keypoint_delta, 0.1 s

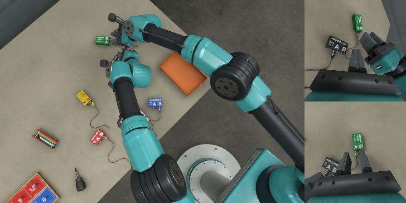R -156 854 420, -77 64 5, 7 0 100, 26. L -121 839 338, -40 64 66, 37 -54 76, 0. Camera 1715, 1 99 17, 100 -1 0

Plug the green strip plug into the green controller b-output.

R492512500501500506500500494 L500500500
